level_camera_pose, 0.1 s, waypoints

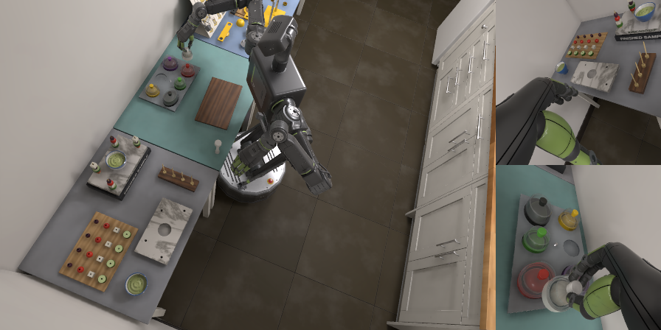R -165 1437 1346, 1 100 -1, -78 0 -62, 13, tips 15 32 124, 24 60 125, 5 60 125, -10 43 55, -22 41 50. L 141 1206 558, 0 100 1, 86 0 50, 96, tips 15 12 123, 21 -106 124, 4 -106 125, -13 -107 122, -28 -104 102. Base. Camera 1593, 11 91 41, 99 -12 0
R459859587501600499422500438013t500500500i500500500m500500500r500500500l500500500 L535802390500600501586500550096t500500500i500500500m500500500r500500500l500500500 B500500500

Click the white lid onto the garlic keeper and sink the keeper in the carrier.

R438861571500600499421499438000t502520493i498490496m500491496r500499500 L535801390500600501586500550096
